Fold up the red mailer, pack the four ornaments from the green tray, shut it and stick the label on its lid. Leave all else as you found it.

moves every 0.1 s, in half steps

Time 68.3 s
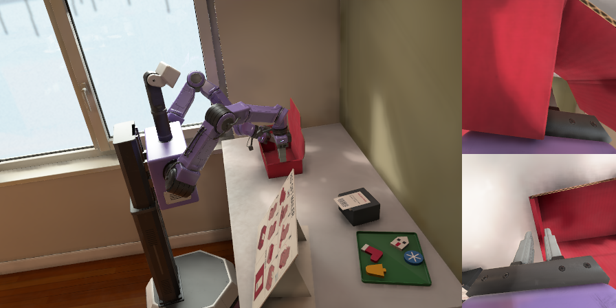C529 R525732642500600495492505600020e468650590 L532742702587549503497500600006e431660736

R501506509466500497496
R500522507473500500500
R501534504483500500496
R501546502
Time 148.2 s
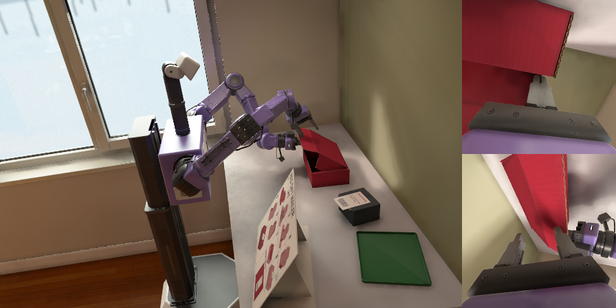C529 R558704646547585524412546510061e490650561 L564729670599514503497503600002e479666724

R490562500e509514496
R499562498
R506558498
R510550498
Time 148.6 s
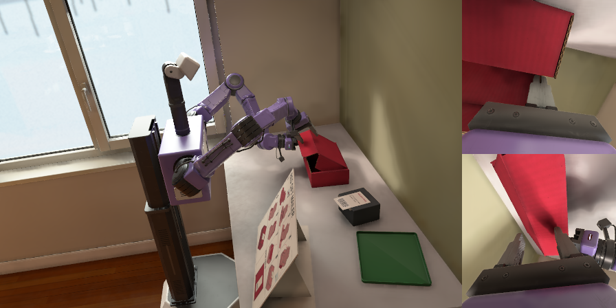C529 R558712646547585525412546510061e492652560 L564729670599514503497503600002e479667724

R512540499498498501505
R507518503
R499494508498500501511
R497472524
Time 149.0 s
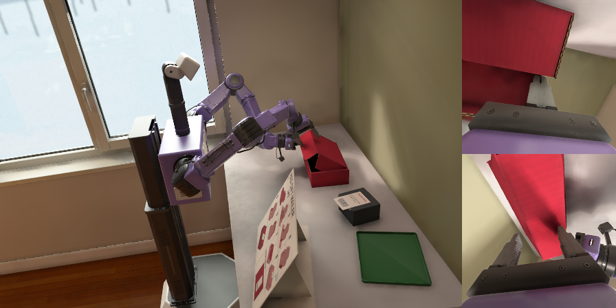C529 R558714647546585524411545509073e493653561 L564729670599515503497503600002e479666724

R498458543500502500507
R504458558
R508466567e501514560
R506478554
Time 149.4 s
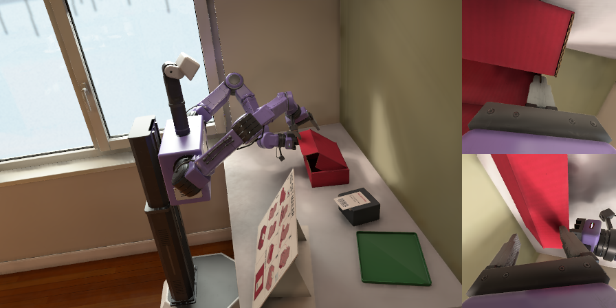C529 R558708655546586524411545509080e492653568 L564729670599516503496503600002e479666724

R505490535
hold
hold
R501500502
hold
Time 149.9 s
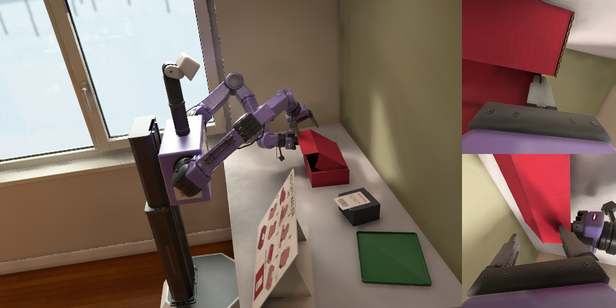C529 R559707658546585524411545510080e492654572 L564729670599516503496503600002e479666724

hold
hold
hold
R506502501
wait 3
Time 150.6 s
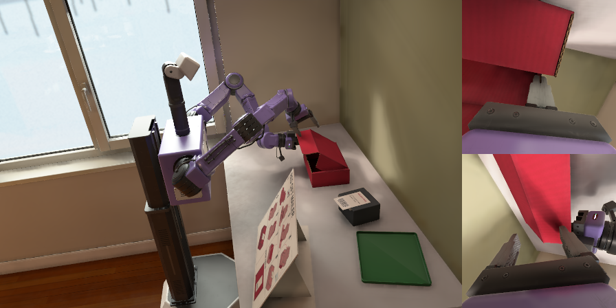C529 R559708658546585524411545510080e492655572 L565729670599516503496503600002e479666724

hold
L500504500500500503514
hold
hold
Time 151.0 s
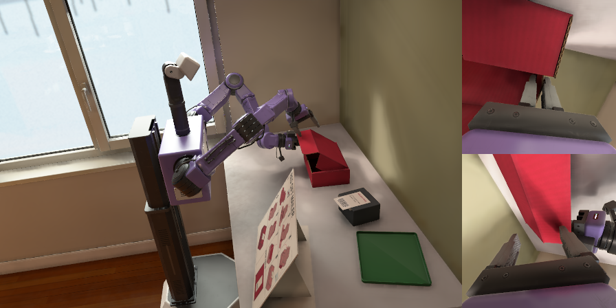C529 R559708658546585524411545510080e492655572 L564730671599517503496503600016e479666724

hold
hold
L483496500
L462492498
L441488495500498500500
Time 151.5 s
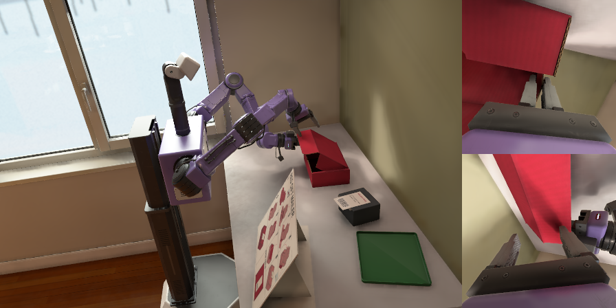C529 R559708658546585524411545510080e492655572 L563729670598517503496503600016e478666725

L431486499
L452490539502484506500
R500500500500500500503 L481496591500470514497
R500504500 L513500633500458527500
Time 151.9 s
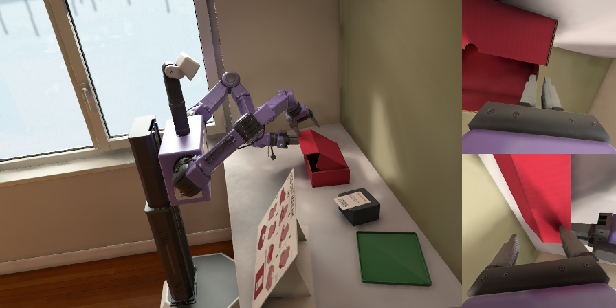C529 R559708658546585524411545510083e492655572 L555728674598519509491503600014e474665729

R497510500500498500504 L531502649496458539496
R497514500 L542500629490468556500
R494516499500500500503 L545500595484484568500
R496516498 L545496561478498574500
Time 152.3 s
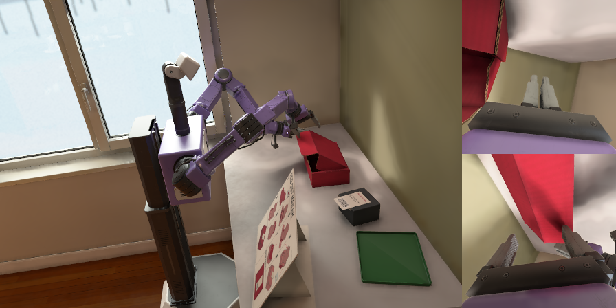C529 R559709658546585524411545509090e493655572 L560728695587543525472500596010e465660734

R496516498 L546494534475510576497
R497512500 L545490508477524575500e507468471
L545490483480536573500e530498474
L544494455483554566500e552530480
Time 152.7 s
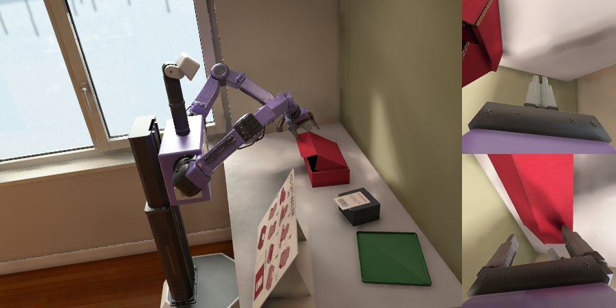C529 R558711658546585524411545510090e493655572 L567728699564575514478501598005e464654730

L539500431486568561495e569550476
L535506414489578557500e584560463
R502502499 L532506409489582554500e596564442
L529506406488584552500e606570418
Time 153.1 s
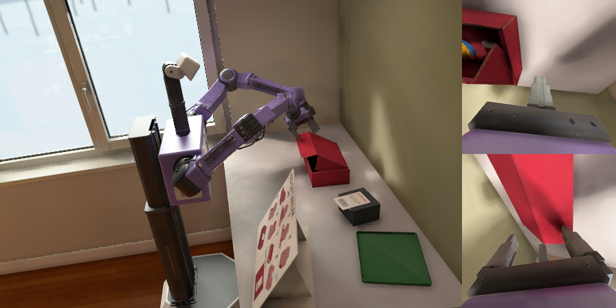C529 R558711658546586524411545510090e493655572 L573728689538592491513504599000e476662725

L529506409488582552500
L520522427489566540500
L511544453
L504558478495520511500
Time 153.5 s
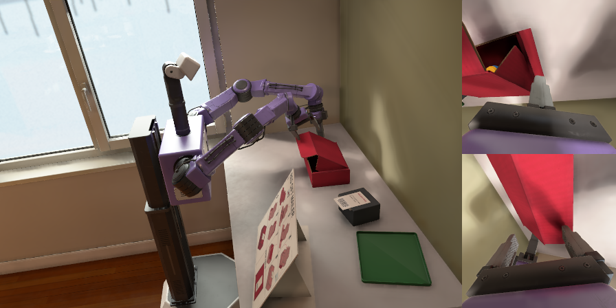C529 R559711657546586524411545510090e493655572 L576731677510597477545516588000e490672711

L501560494
L500546500
hold
hold
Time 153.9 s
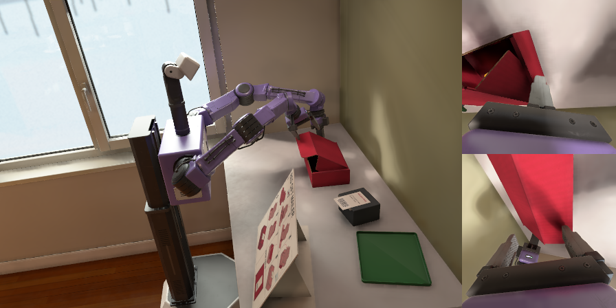C529 R558711658546585524411545510090e493655572 L576737676508597475548518586000e491675710

hold
hold
hold
R504512502500504500500
R505522504500506500492
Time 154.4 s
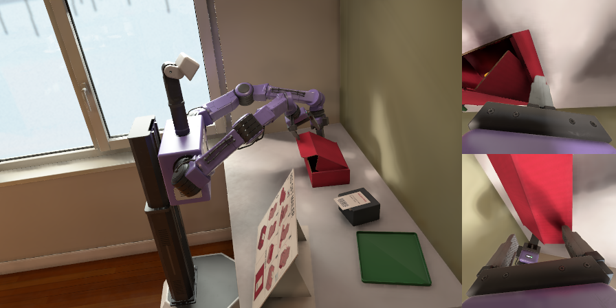C529 R558711658546585524411545510090e493655572 L576737676508596475548518586000e491676710

R511534505
R515542504500504500491
R518544505
R522546504500502500492
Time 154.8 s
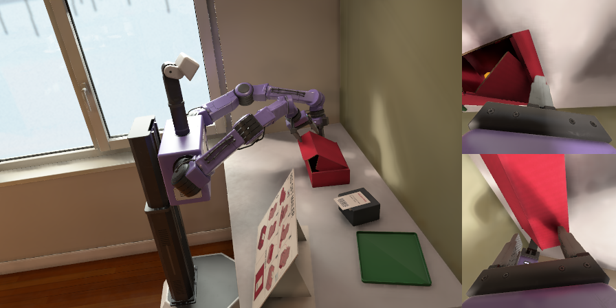C529 R559716658547586523411545512074e493656573 L576737676509596475548518586000e491676710

R525544504
R532542504500500497495
R535538505
R535536505502500499503
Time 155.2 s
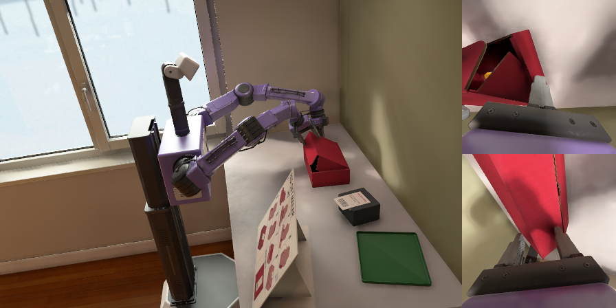C529 R562722658547586522412545512061e495660575 L576737676509596475548518586000e491676710

R525536504
R514538502500500500505e510522503
R504540502e507516500
R501538502e506512498
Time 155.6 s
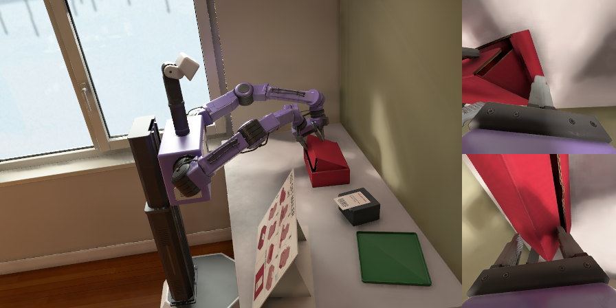C529 R564727658546586522411545512070e496663576 L576737676509596475548518586000e491676710

R501530502e504508499
hold
hold
R506506501
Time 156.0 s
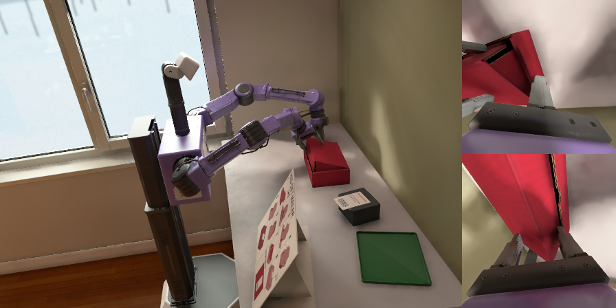C529 R564730658546586522411545512070e497664576 L576737676509596475548518586000e491675710

hold
hold
R493502500502502499494
R480502499502502499496
R466504500
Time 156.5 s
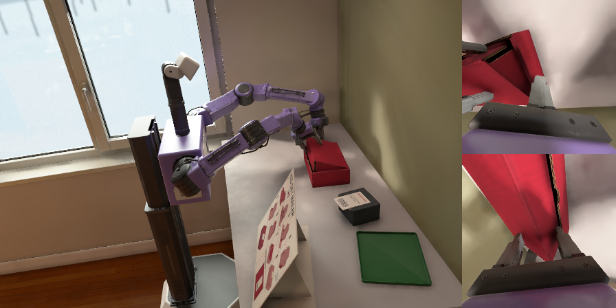C529 R563730658547586522412545513065e496663576 L576737676508596475548518586000e491675710

R458510500
R461526500500500500500
R468542503
R480550502
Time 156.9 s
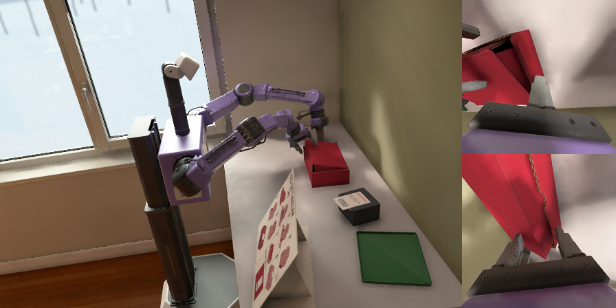C529 R557732658548585522412546513066e495660575 L576737676508596475548518586000e491675710

R490550502e505514504
R494542502
R498538501
R500530500
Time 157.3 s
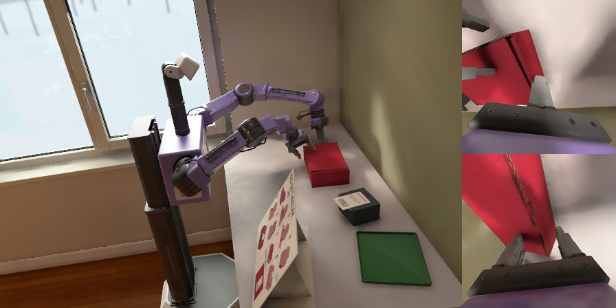C529 R556739658548585522412546513066e495661576 L576737676508596475548518586000e491676710

R501522502
hold
hold
hold
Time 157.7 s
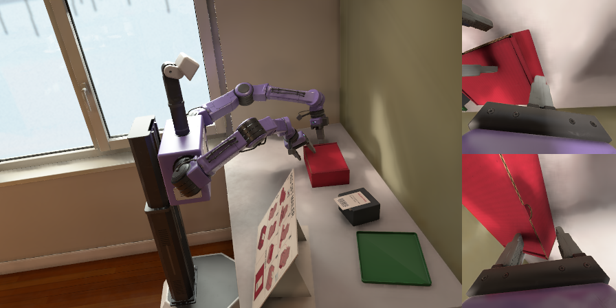C529 R556740658549584522413547513066e495662576 L576737676509596475548518586000e491676710

R501498502 L501502502
R501482502 L501486502
R501454502 L501458502
R502428496501500504488 L496432501502500499510
